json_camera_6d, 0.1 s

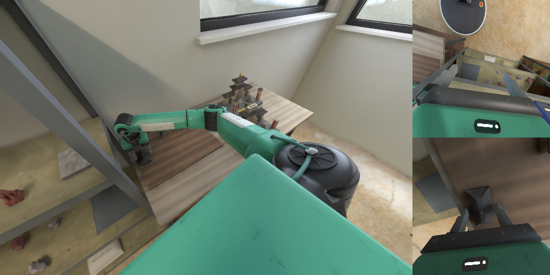R -330 86 716, 0 67 74, 87 -37 33, 62. L -382 219 146, 0 67 74, -75 49 -44, 110. Base. Head -41 48. Camera 1477, 0 -67 -75
{"right": {"position": [-0.330, 0.086, 0.716], "rotation": [-0.492, -0.648, 0.582, 0.870, -0.365, 0.330], "gripper": 0.062}, "left": {"position": [-0.382, 0.219, 0.146], "rotation": [0.659, 0.559, -0.503, -0.752, 0.490, -0.441], "gripper": 0.110}, "base": [0.000, 0.000, 0.000], "head": [-0.718, 0.840]}

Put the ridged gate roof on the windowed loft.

{"right": {"position": [-0.331, 0.093, 0.724], "rotation": [-0.492, -0.649, 0.581, 0.871, -0.365, 0.330], "gripper": 0.062}, "left": {"position": [-0.382, 0.219, 0.146], "rotation": [0.659, 0.559, -0.503, -0.752, 0.489, -0.442], "gripper": 0.110}, "base": [0.000, 0.000, 0.000], "head": [-0.718, 0.840]}
